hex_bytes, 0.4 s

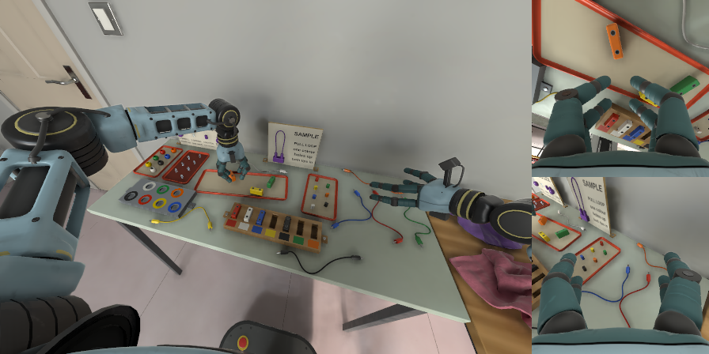R 351 362 332, -37 47 80, 91 0 41, 112, tips 19 -66 131, 19 66 131, -19 66 131, -19 -66 131. L -111 437 446, 0 100 -1, 95 0 30, 24, tips 19 20 131, 19 -20 131, -19 -20 131, -19 21 131. Base. Camera 515, 0 71 70, 100 0 0

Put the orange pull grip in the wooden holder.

800800800800800800000800800800800800800800800800800800800A077F38407EA80E60BC92800800800800800800800800800800800800800800800
